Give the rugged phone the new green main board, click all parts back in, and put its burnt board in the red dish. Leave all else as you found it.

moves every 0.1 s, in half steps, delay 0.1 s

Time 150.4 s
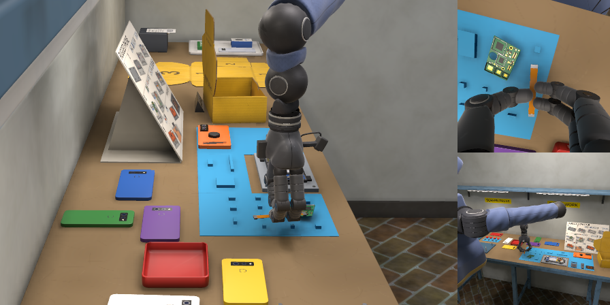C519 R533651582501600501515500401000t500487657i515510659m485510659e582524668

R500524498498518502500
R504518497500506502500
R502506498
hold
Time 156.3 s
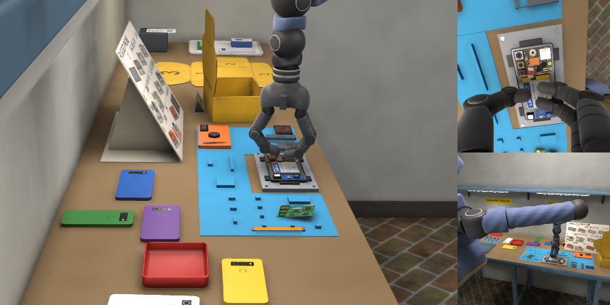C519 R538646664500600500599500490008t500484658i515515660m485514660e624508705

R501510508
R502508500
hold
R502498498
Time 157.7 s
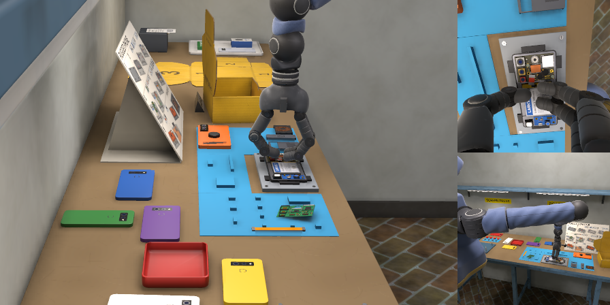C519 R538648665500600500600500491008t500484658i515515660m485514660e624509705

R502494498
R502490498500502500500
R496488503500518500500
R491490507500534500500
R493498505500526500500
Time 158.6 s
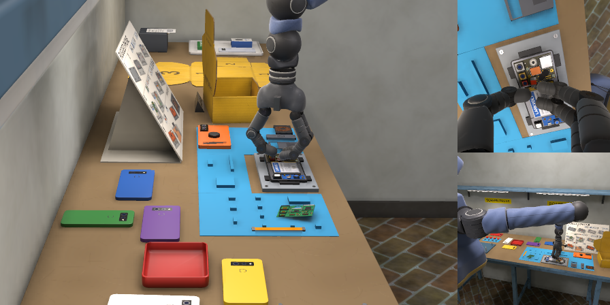C519 R537648667501600500596500474008t500484658i515515660m485514660e624510705

hold
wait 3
R502506500
R502514500
R502514500
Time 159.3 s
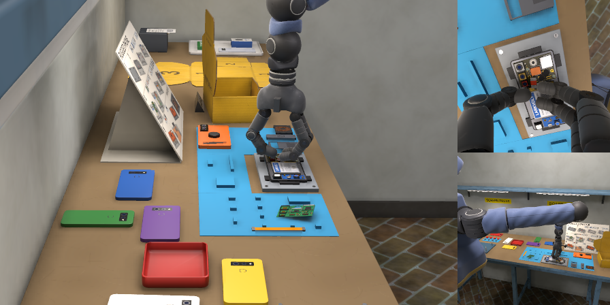C519 R537650667501600500596500474008t500484658i515515660m485514660e624511705

R500506498
hold
Rt500499501
hold
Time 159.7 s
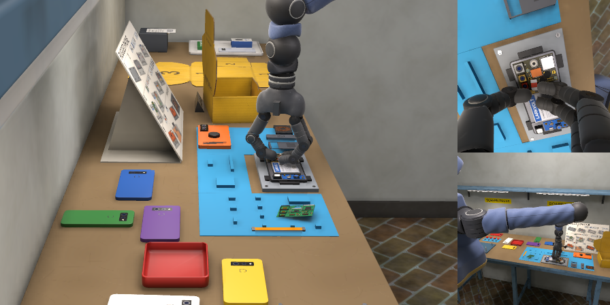C519 R537650667500600500596500474007t500485658i515515660m485514660e623512705

R504500497t500498501
Rt500498502
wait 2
Rt500502502i500497500m500497500
Rt500504501i500495500m500495500
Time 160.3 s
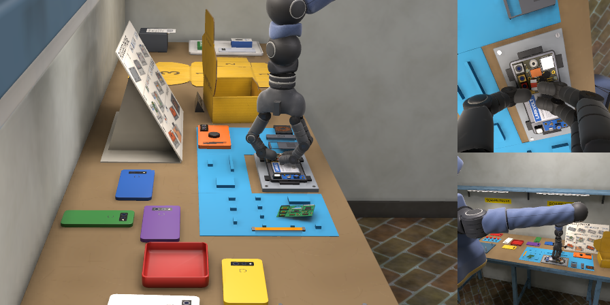C519 R537650667500600501596500474007t500485658i515515660m485514660e624512705

Ri500495500m500495500
Rt500504501i500495500m500495500
R501500496t500504500i500500499m500496500
Rt500499500i500499499m500499500
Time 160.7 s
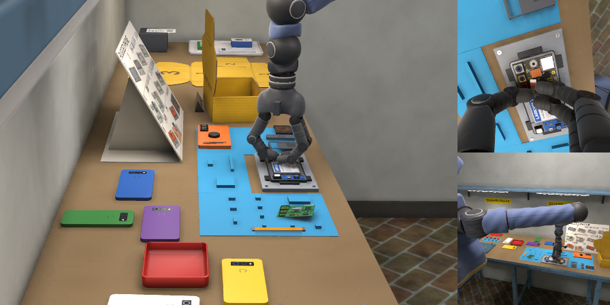C519 R537650667500600501596500474000t500489658i515511661m485509660e624512705

Rt500501498i500496497m500498498
Rt500503497i500493497m500496497
Rt500507496i500491496m500494496
hold
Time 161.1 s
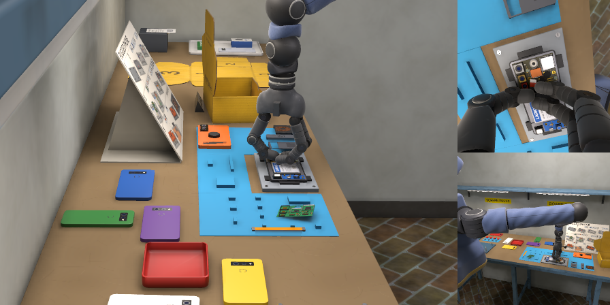C519 R537651667501600500596500474000t500492656i515510659m485506658e623512705

Rt500505498i500492497m500495498
Rt500504498m500495498
Rt500504498m500494498
Rt500505498i500492497
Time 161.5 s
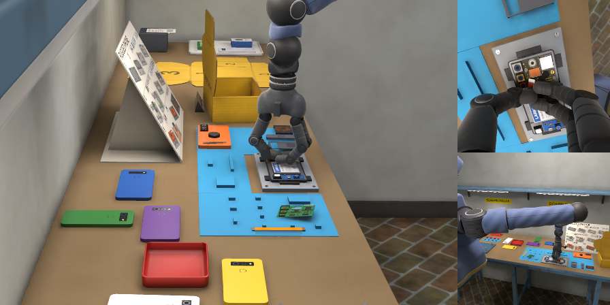C519 R537651667501600500596500473000t500494655i515508659m485505658e623512705

Ri500492496
Rt500504498i500493497
Rt500503499m500495498
Rt500505497i500492496m500493497
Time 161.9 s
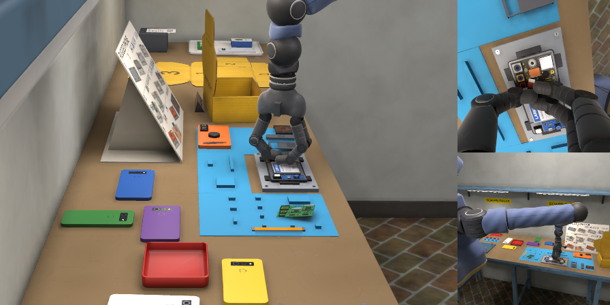C519 R537651667501600500596500473000t500495656i515508660m485505659e623512705

hold
R498494500i500491496
R498490500
R498486498
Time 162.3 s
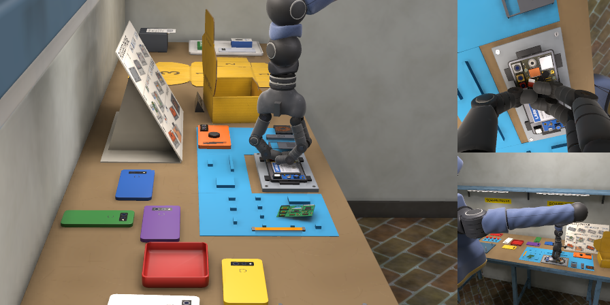C519 R537650667501600500596500473000t500495656i515508660m485504659e624512705

R500484498t500506497
R500486498
R502488498t500501500i500498499m500498499
R502490498m500499499
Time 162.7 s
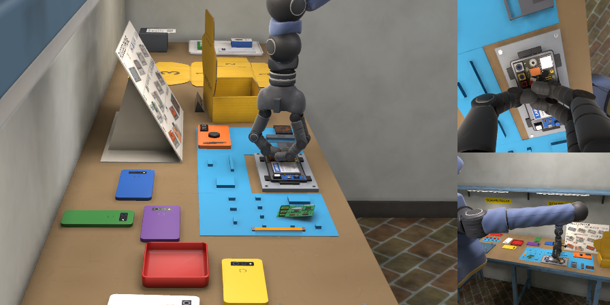C519 R537648667500600500596500474000t500495656i515505659m485504659e624511705

hold
Rt500501500i500498499m500499499
Rt500499501i500499500m500500499
Ri500501500m500501500
Rt500499501i500500499
Ri500500499
Rm500499500
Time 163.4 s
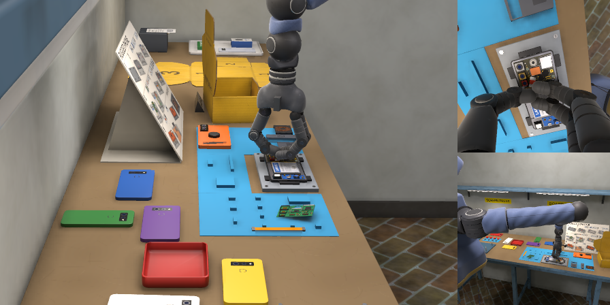C519 R537648667500600500596500474000t500493658i515507660m485506660e624511705

Ri500499500
R500494500
R496488503
R489484510500498502500e495490497
R477484521500496502500e489494493
R461486538500494500500e480500489
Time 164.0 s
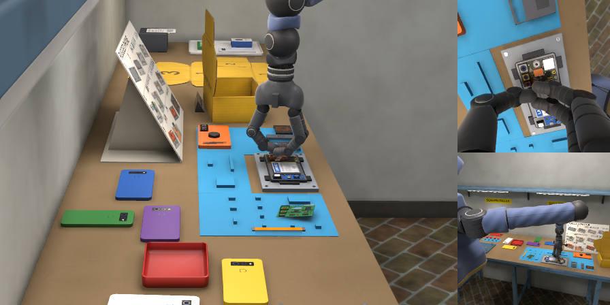C519 R534645670500600500597501475000t500493658i515506660m485506660e624509705

R447492552500492500500e471502482
R435496566500490500500e460504475
R427496573500490500500
R427502569500490502500
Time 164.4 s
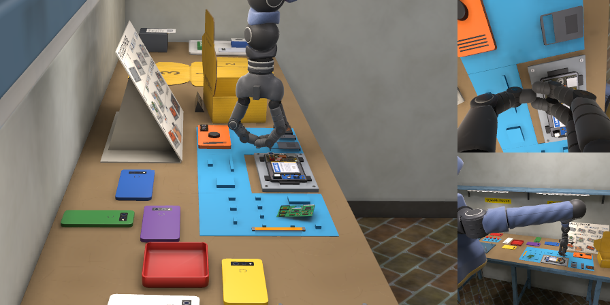C519 R520645683501600499598499481000t500493658i515506660m485506660e616509700

R440520559502490502500
R456530545502492502500
R477536521502494502500
R493532507502494502500
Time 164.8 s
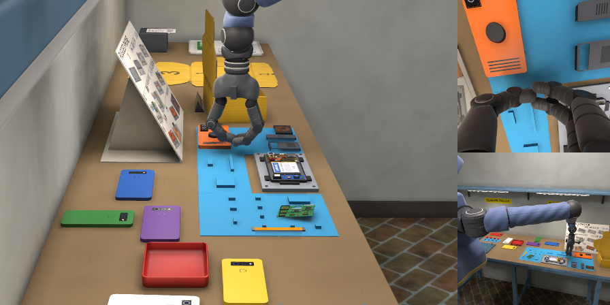C519 R510651693501600499599499487000t500493658i515506660m485506660e608514694

R502524498
R502510498
R502504498
hold
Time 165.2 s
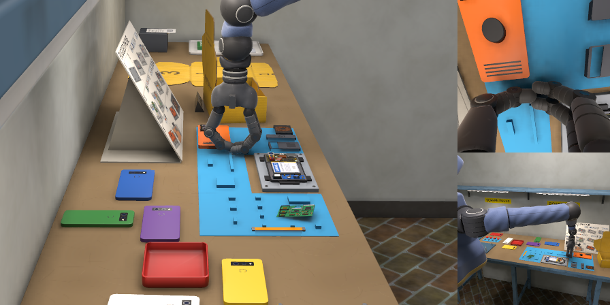C519 R510655693500600500599500489000t500493658i515506660m485506660e607516694

hold
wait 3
Rt500498501i500501500m500502500
Rt500494501i500506500m500506500
R502498498t500490501i500509500m500509500
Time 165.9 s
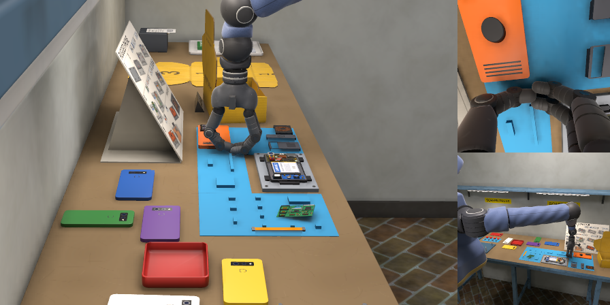C519 R510655693500600500599500489000t500491658i515508660m485508660e607516694

Ri500508500m500508500
hold
Rt500498500
Ri500501500
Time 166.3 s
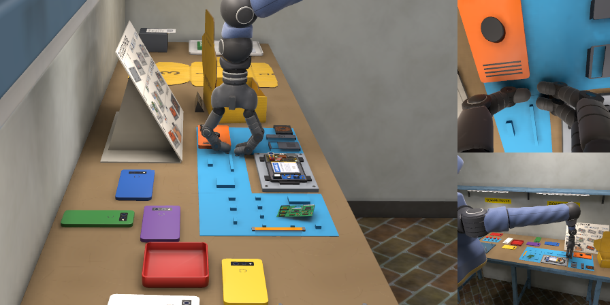C519 R510655693500600500599500489011t500483659i515516660m485516660e607516694

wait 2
R502494498
hold
R502492498
R502490498
R502484498
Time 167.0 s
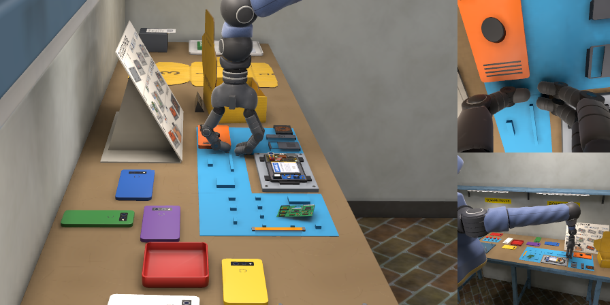C519 R510655693500600500599500489011t500483659i515516660m485516660e607516694

R502482498
R502482498
R502486498
R502490498
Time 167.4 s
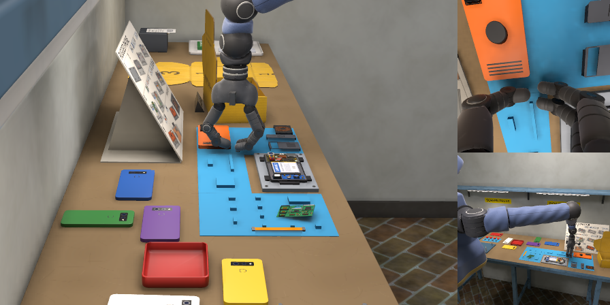C519 R510652693500600500599500489011t500483659i515516660m485516660e608514695

hold
hold
R504504497
R506512497
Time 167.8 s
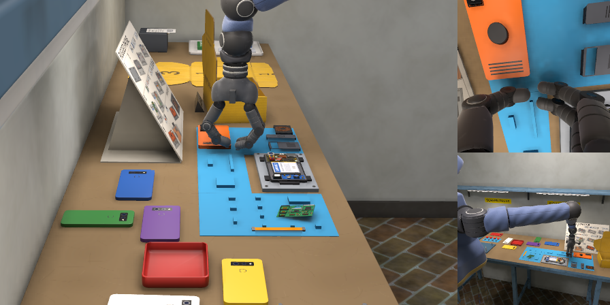C519 R510652693500600500599500489011t500483659i515516660m485516660e608514695

R506514497
R504510497
R504506497
hold
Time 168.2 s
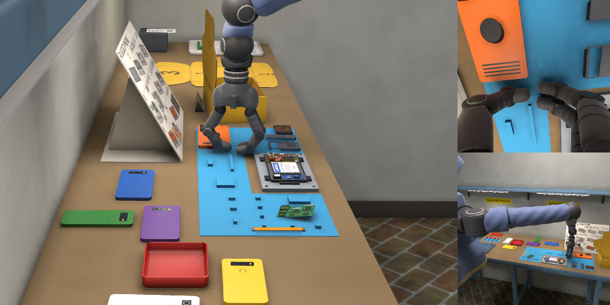C519 R511655693500600500599500489011t500483659i515516660m485516660e608516694

R500498498
R497498496
R497498496
R498496498
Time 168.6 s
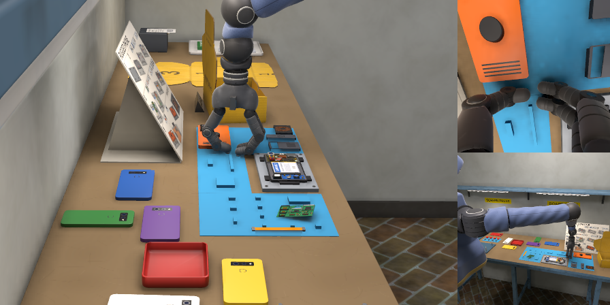C519 R510655693500600500599500489011t500483659i515516660m485516660e607516694

R498494500
R500492500
R500486498
R502482498e493492495
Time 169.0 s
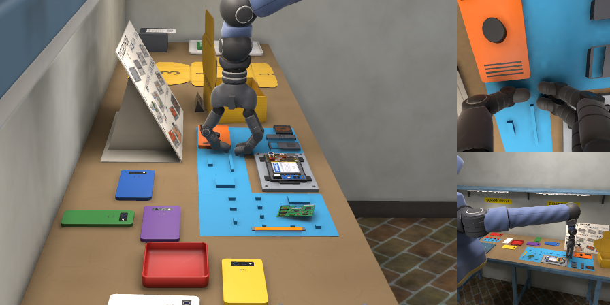C519 R510655693500600500599500489011t500483659i515516660m485516660e607516694

R502480498
R502482498
R502488498
R502492498
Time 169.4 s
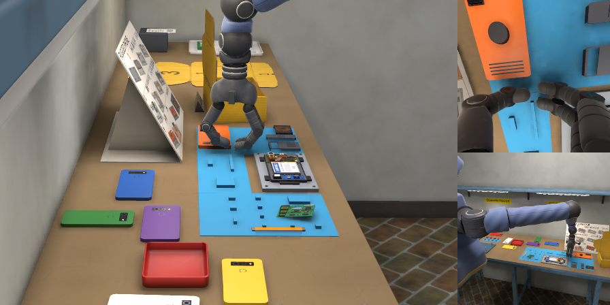C519 R510652694500600500599500489011t500483659i515516660m485516660e607513694

hold
hold
hold
R502490498t500496500i500504500m500504500
R503482495
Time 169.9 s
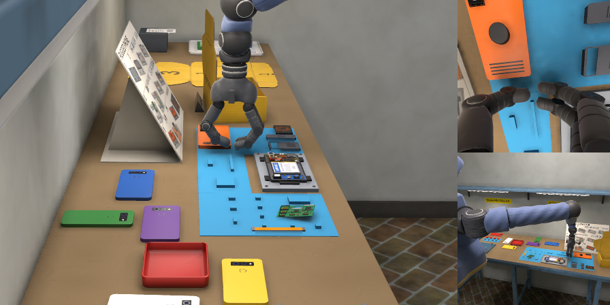C519 R510651694500600500599500489012t500482659i515516660m485516660e607513694

R510470488500498500500t500497500
R521464479500494500500
R539470462500492500500
R555482448500490500500
